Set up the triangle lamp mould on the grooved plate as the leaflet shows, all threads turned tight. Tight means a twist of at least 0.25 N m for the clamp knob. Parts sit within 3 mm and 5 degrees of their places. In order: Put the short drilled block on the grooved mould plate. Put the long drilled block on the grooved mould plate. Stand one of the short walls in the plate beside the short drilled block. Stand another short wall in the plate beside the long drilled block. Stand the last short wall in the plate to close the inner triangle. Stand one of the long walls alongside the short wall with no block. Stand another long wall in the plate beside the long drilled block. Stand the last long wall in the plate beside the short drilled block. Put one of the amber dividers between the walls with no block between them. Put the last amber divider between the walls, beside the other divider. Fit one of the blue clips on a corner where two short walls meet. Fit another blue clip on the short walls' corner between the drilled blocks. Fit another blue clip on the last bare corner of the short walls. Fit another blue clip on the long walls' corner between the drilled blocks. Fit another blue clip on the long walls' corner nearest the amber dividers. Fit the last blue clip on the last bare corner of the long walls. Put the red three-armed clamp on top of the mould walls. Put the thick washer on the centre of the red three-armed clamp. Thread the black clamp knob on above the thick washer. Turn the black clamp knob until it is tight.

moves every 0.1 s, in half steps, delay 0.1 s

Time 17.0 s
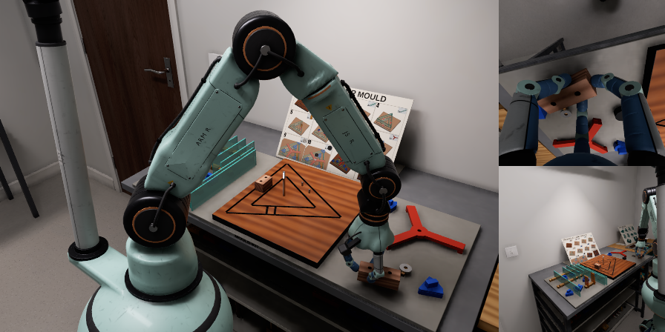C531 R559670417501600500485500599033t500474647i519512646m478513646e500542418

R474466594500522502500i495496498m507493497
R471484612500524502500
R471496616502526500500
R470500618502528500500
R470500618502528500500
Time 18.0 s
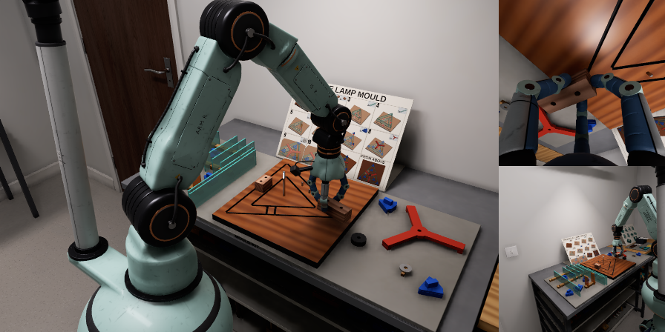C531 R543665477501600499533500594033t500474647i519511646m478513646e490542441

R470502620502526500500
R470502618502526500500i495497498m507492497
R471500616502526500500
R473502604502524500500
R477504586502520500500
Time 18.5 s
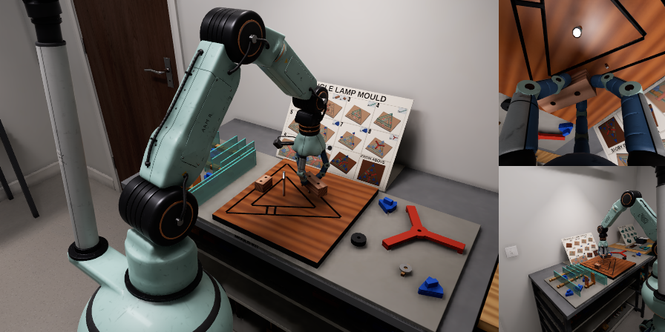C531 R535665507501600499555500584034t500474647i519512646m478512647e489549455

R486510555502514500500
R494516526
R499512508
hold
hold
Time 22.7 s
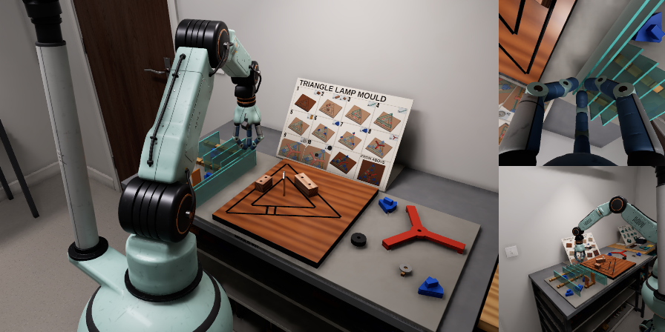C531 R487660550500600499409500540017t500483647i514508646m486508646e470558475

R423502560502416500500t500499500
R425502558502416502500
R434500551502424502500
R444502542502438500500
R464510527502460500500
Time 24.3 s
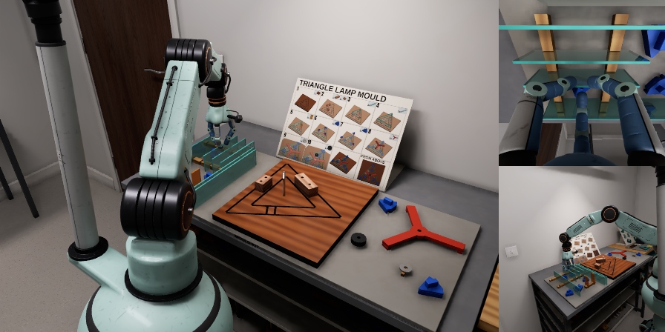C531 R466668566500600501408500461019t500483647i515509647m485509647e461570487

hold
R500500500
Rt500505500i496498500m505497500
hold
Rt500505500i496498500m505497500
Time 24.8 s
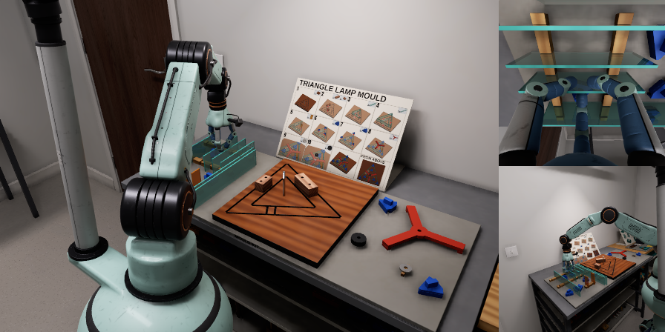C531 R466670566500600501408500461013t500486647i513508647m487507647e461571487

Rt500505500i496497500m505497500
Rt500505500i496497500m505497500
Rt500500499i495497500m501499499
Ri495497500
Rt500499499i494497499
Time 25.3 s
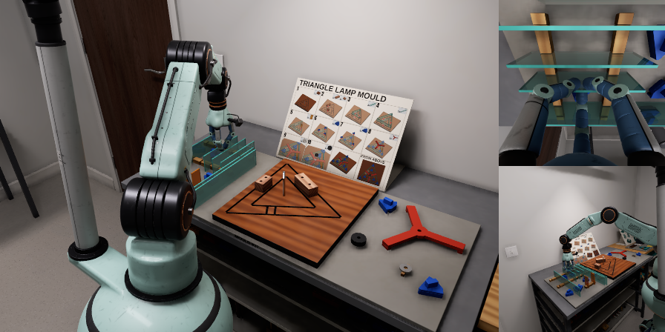C531 R466670566500600501408500461007t500488646i509504648m489506648e461571487

Rt500504499i496499497m506497497
Rt500507498i493497495m511494495
Rt500508497i492496494m512494494
hold
hold
R500488500i492497496
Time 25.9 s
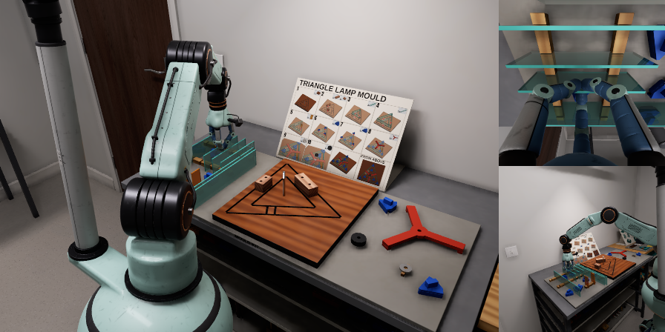C531 R466670566500600501408500461003t500491646i507503646m490505647e461571487

R500472500
R502448496
R509430487
R527424464500502502500
R543430439
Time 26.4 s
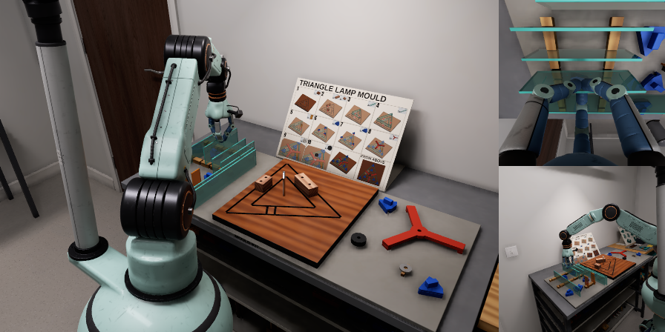C531 R467658564500600501408501461002t500491646i507503646m490505647e462562481

R557454420500500502500
R566478407502500502500
R570494403
R570498403500500502500
R568500403500502504500
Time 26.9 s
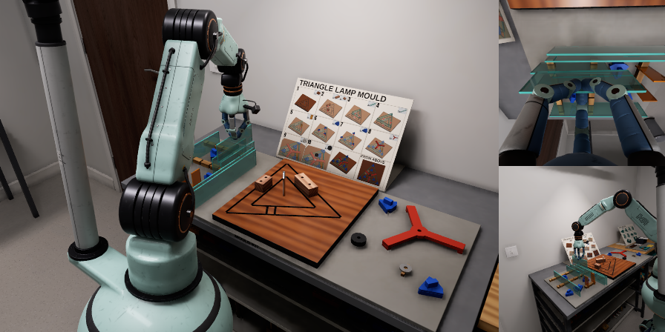C531 R484650541498600503408499462002t500491646i507503646m490505647e468546463

R570500403
R568500405502500502500i492498496m511493494
R566500405
R557506418500500502500
R545516435
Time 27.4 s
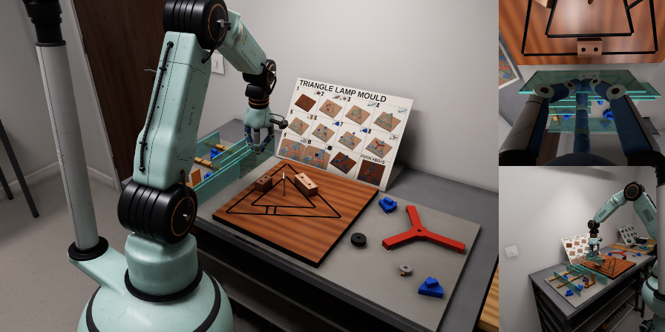C531 R502650516495600505407497462002t500491646i507503646m490505647e473538448

R527522462
R511524485
R502516498
hold
hold
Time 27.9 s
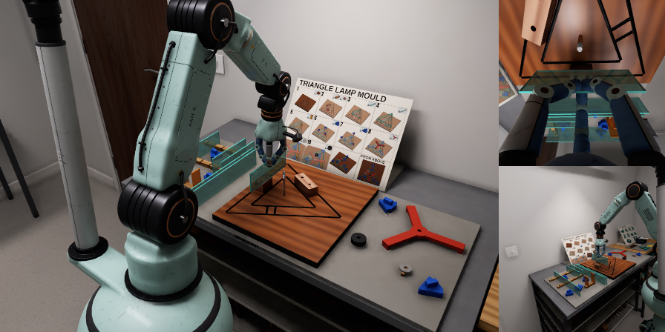C531 R507655509495600504407497463002t500491646i507503646m490505647e475539447

hold
R500510500502500498500
R498524502
R498538500502500498500i492499496
R500544500
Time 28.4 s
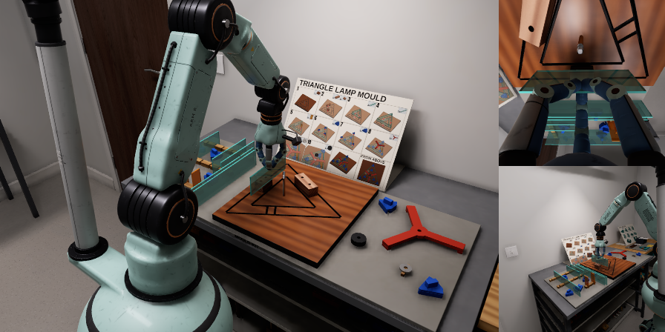C531 R507660509496600506407498462002t500491646i507503646m490505647e476540449

R500540500
R500532500
R500524500
R500516500
R500508500
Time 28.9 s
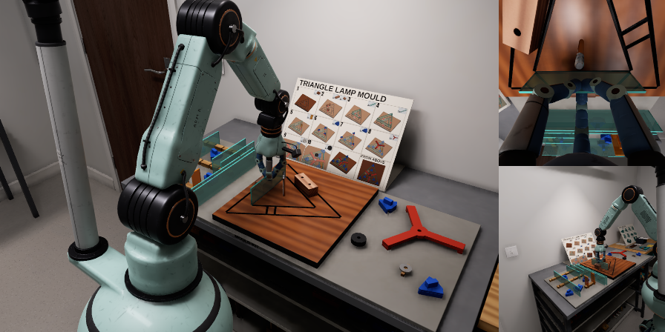C531 R507668509496600506407498462002t500491646i507503646m490505647e478543453

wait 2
Rt500502499i496500498m506496497
Rt500501500i499500500m501500500
Rt500498500i502501500m498501500
R500502500t500496500i504502500m496502500
Rt500495500i504502500
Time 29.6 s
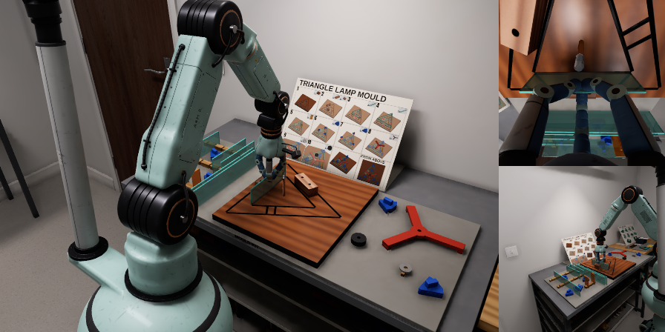C531 R507668509496600506407499462005t500490646i508503646m489507648e478543453

Ri503502500
Ri503503500m499501499
hold
Rt500499500
hold
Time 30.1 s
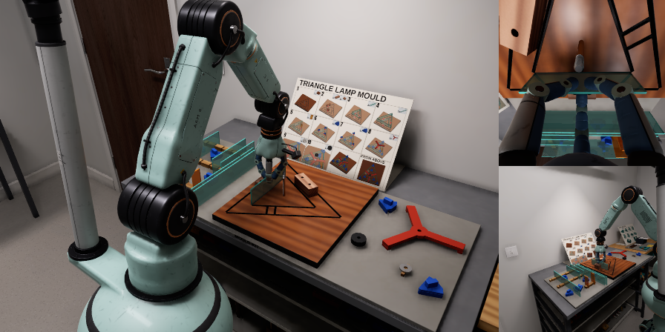C531 R507668509496600506407498462014t500486646i512507646m486508647e479543453

hold
Rm501500500
hold
R500494500
R500482500
R498470504
R493462507
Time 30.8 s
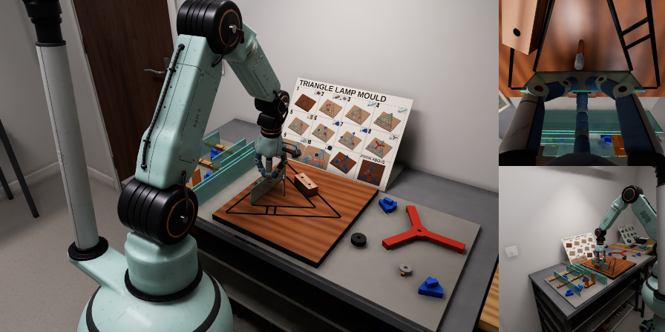C531 R507666509496600506407499463014t500485646i513507646m487508646e477542452

R484468525t500497500i503502500m498501500
R468484550498500500500
R452496576496500498500
R440502591496498498500
R436502599498498498500
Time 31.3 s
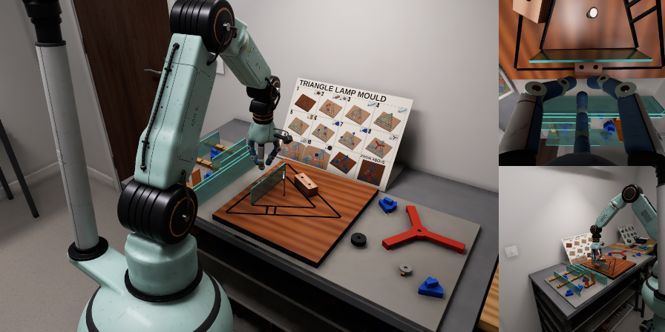C531 R499660522497600504407499462020t500482646i515509646m485509646e473544458

R436500601498500498500
R433500603498500498500
R436500601498498500500
R438502595498498500500
R447502582
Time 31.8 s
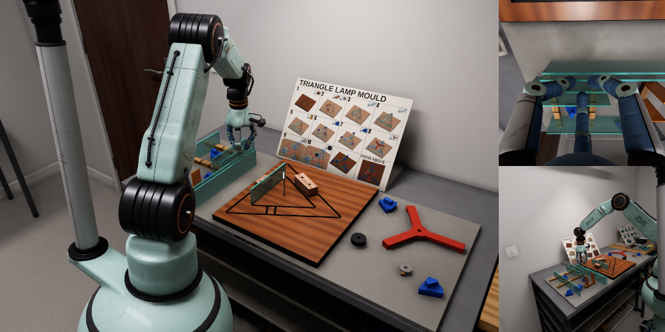C531 R481660549499600501408499461020t500482646i516509646m485509646e467557475

R461508559500500498500
R477516532
R491516513
hold
R500502500
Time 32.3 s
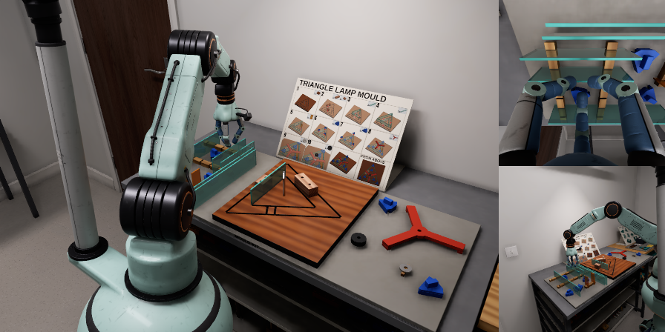C531 R474663560500600500408500461020t500482646i516509646m485509647e464564482

hold
hold
R502512500
R502526500
R502534502
R500530502
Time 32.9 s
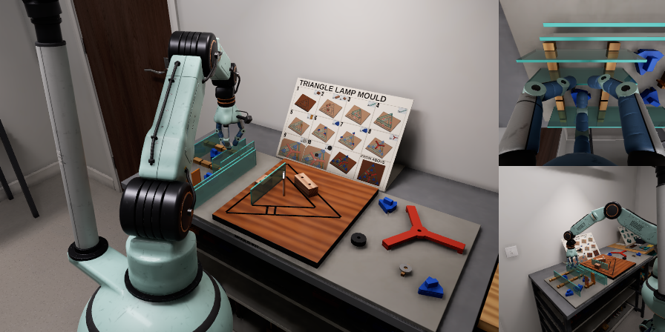C531 R474667560500600501408500461020t500482646i516509646m485509647e464565483

R500518500
hold
hold
R500500500t500504500i497498500m504497500
hold
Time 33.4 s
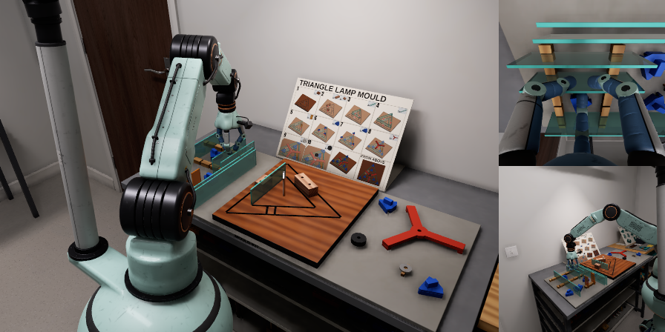C531 R474670560500600501408500461019t500483646i515509646m485509647e465566483

Ri497498500m504497500
Rt500504501i496498501m505497500
Rt500504501
Rt500504500i496498500m505497500
Rt500500499i494497499m500500499
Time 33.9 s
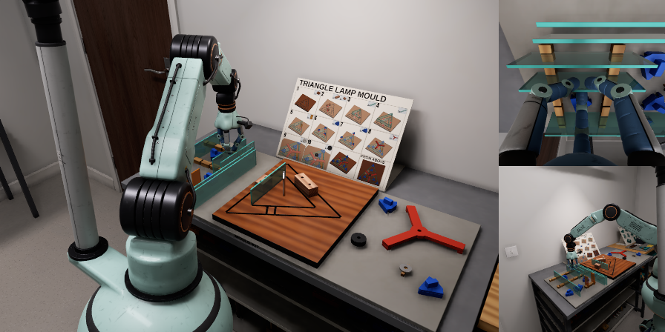C531 R474670560500600501408500461008t500488647i511506647m490506648e464566483

Rt500499499i494497499
hold
Rt500501500i498499499m503499499
Rt500504499i495497497m507496497
Rt500507497i491495494m511494495
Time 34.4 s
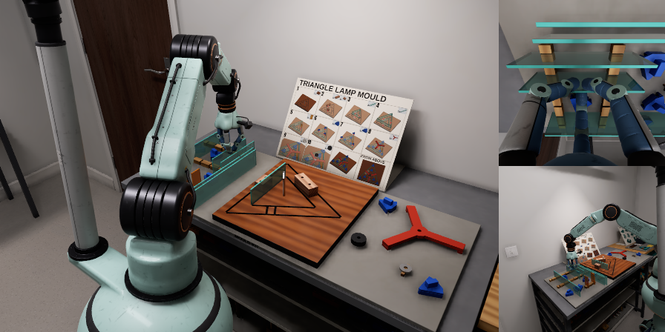C531 R474670560500600501408500461006t500488646i508504647m489506647e464566483

hold
Rt500506497m510495495
Ri492498496
Rt500505498
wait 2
R500486500
R500470500
R502442498500502500500
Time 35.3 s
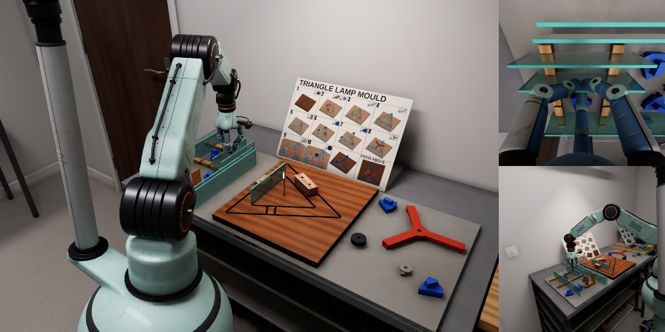C531 R474668560500600501408500461003t500490646i507502646m490505647e464565483

R509420493500508500500
R524410476500526500500
R539418459500544500500
R552446448500556500500
R557478444500562498500
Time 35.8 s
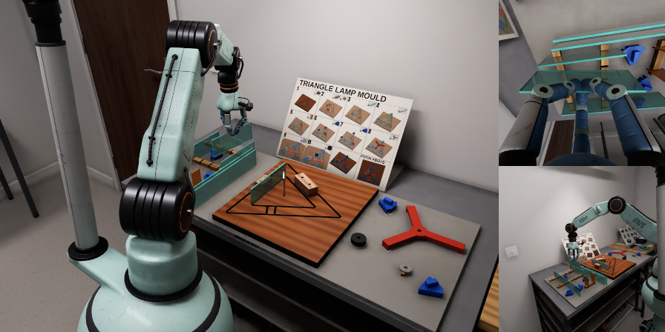C531 R480648554500600502401501484003t500490646i507502646m490505647e466553472

R557496444500564498500
R557498444500564498500i492499497m510494495
R557498442500564498500
R557500442500564500500
R557500444502562500500
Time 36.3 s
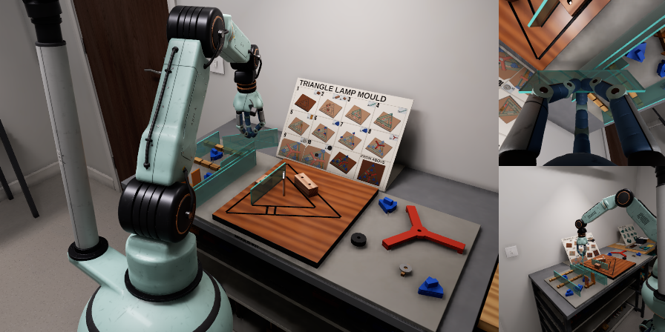C531 R496646539503600502410502543003t500490646i507502646m490505647e471546462

R559500445502562498500
R557498442502564498500
R557500442502564498500
R557500442502562498500m510493494
R557500444502562498500
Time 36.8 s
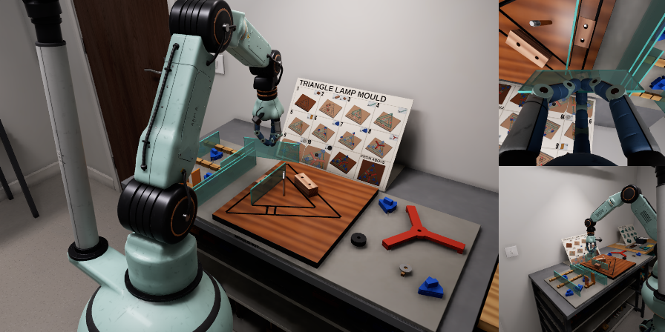C531 R512647523504600503449500586003t500490646i507502646m490505647e475542453

R557498444502564500500
R557498444502562500500i492497495m510495494
R550500450502556498500
R541502459502546498500
R526510472502530498500
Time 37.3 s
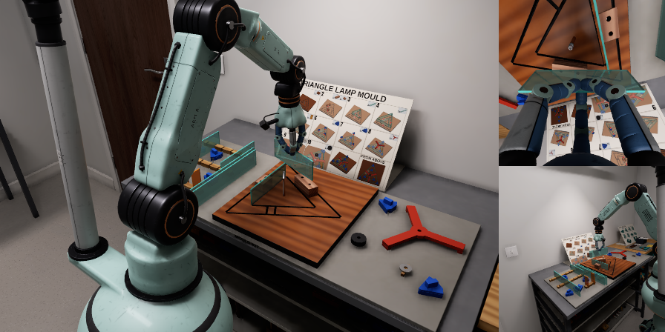C531 R527646509506600503503497600003t500490646i507502646m490505647e479540447

R515516485500516500500
R504512496500506500500
hold
R500500500
hold
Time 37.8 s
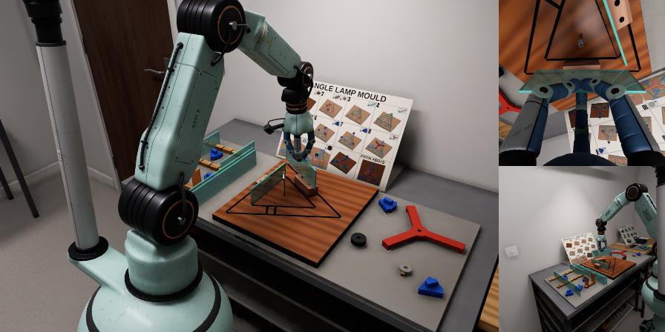C531 R529649506507600503514496599003t500490646i507502646m490505647e480540447

hold
hold
R500510504498498498500
R500522506
R500534504498498498500
R498542500
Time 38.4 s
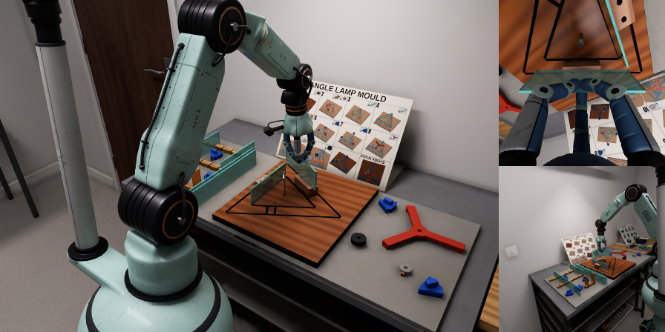C531 R530652507508600502513497599003t500490646i507502646m490505647e481542449

R496548498
R498548500
R500542500
R500532500
R500524500
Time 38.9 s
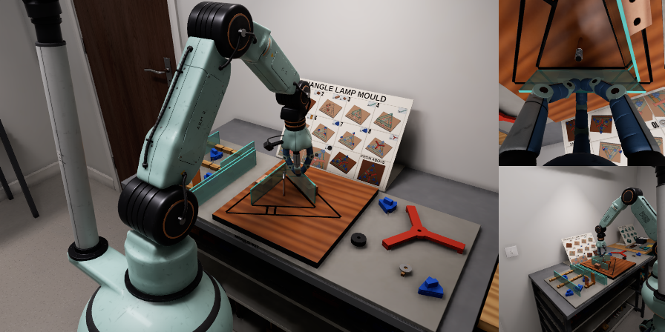C531 R529664507508600501513498599003t500490646i507502646m490505647e484546453

R500518500
hold
Rt500505497i493499497m510496495
hold
R500504502
hold
R500498502
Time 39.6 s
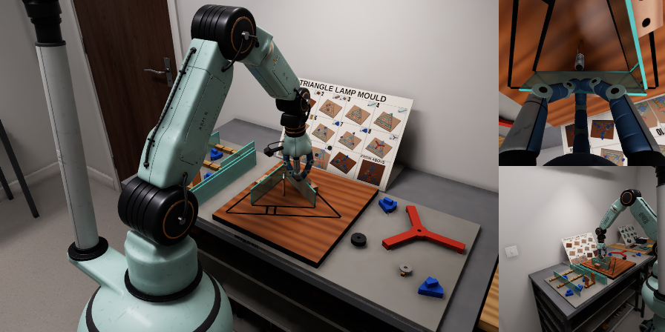C531 R529667507508600502513497599002t500490645i506501645m490504646e485546454

R500490502
R500486502
R500486500
R500490500
hold
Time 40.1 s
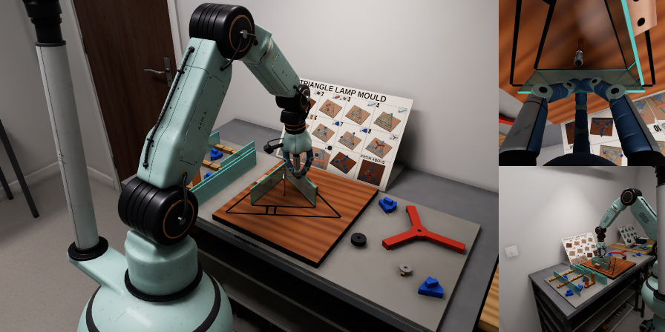C531 R529664507508600502513497599003t500490645i507502646m490504647e484545453

hold
hold
R502506498502500502500
R502514496
R502518498
R502518500
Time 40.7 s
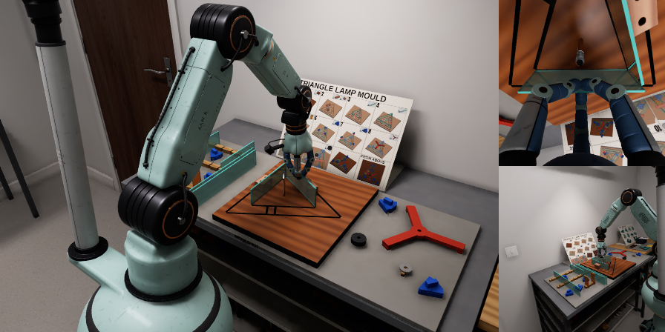C531 R530666507507600503513497599002t500490645i507502646m490505647e485546454

hold
hold
hold
R500502500
Rt500503498i494499497m508497496
Rt500501500i498500499m503499499
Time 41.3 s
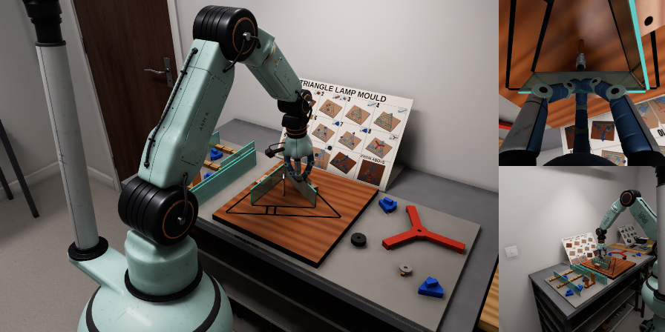C531 R530668507507600503513497599003t500491645i507502646m490505647e486547454

Rt500499500i501501500m499501500
Rt500497500i503502500m497502500
Rt500496500i503502500m497502500
Ri503502500
Rt500499500i504503500
Rt500499501i503503501
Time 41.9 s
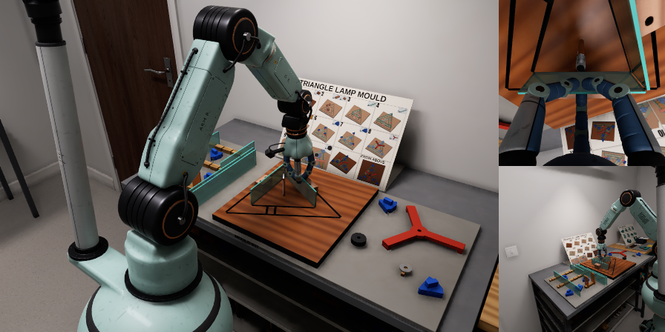C531 R530668507507600502513497599011t500486645i510504646m487507647e486547454

Rt500499501i503503501
hold
Rt500499500
Rt500499500
hold
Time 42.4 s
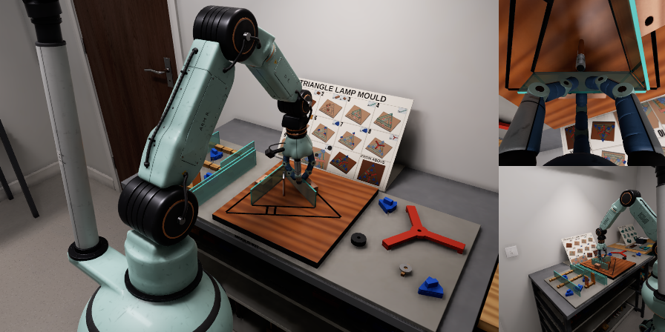C531 R530668507507600502513497599014t500485646i513507646m486507647e486547454

R500498500
R500488500
R498476500
R498464502500502500500
R491456507500506500500t500498500i502502500m498502499
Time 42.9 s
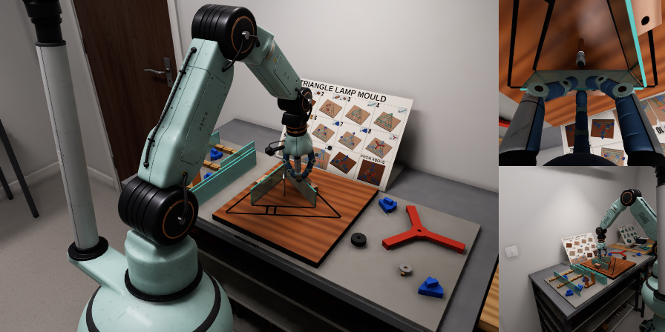C531 R530665507507600503513497599015t500485646i513507646m486507647e484545452

R471464530500518500500
R448478552498530500500t500498500
R428492572498542498500
R419498582498548496500
R415500583498550496500
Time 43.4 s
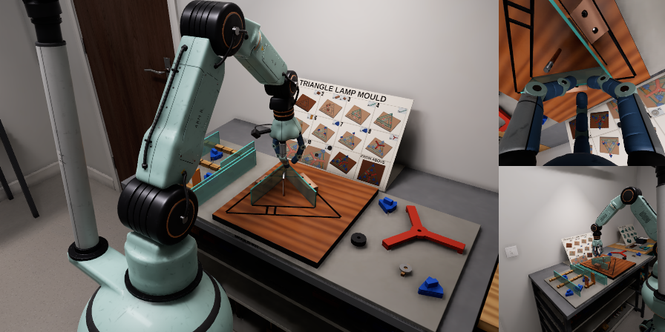C531 R517658519509600500538497592020t500482646i515509647m484509646e477546458

R415500583498550496500
R415502585498552496500
R415502585500552494500
R415502585500550494500
R417502582500548494500
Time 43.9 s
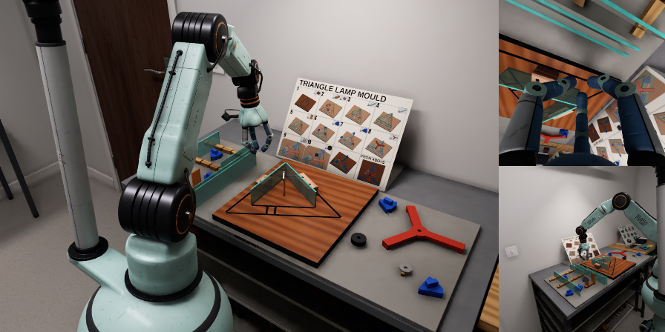C531 R494658542513599493576495565020t500482646i515509647m484509646e468555473

R430512571502542494500
R445522554502532494500
R469528532502520498500
R489526511
R500516502
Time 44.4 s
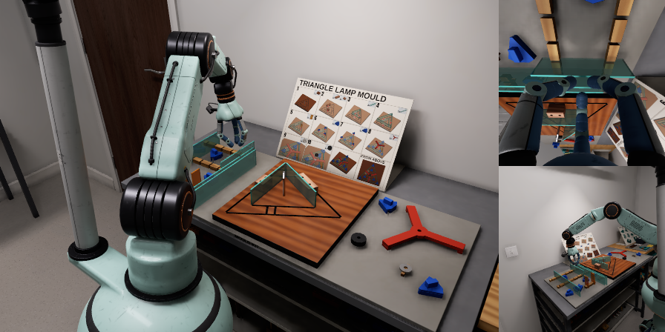C531 R479662556514598490592491539020t500482646i515509647m484509646e463566483

R500504500500500500500
hold
R500500500
R500502500
R500508500
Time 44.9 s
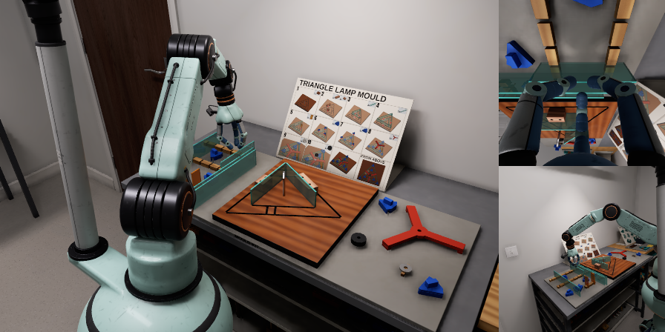C531 R479664556514598490592491539020t500482646i515509647m484509646e463566484

R500516500
R502522500
R502520500
R498516502
R496510504
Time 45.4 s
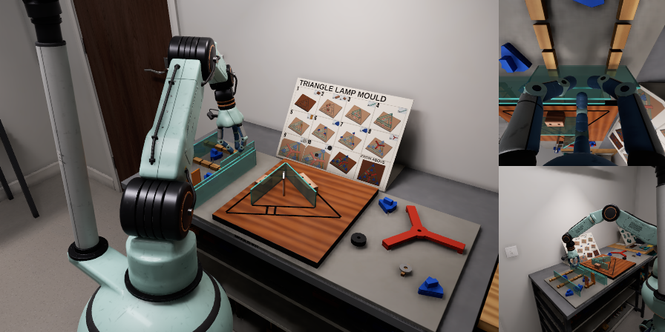C531 R479668556514598490592491539020t500482646i515509647m484509646e463568485

R496508504
R496510502
hold
hold
Rt500505500i496497500m504498500
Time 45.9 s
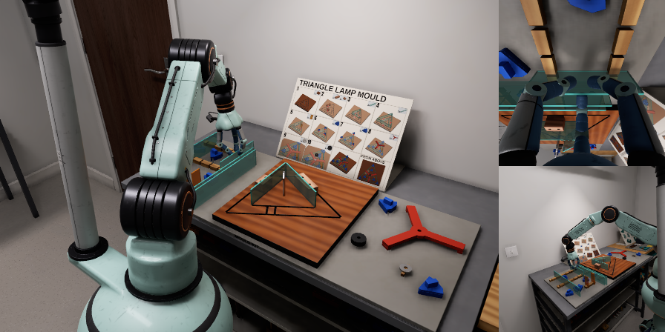C531 R478670557514598490592491539020t500482646i515509647m484509646e462569486

hold
Ri496497500
Rt500505500i495497500m499500500
Ri495498500
Rt500504500i495498500
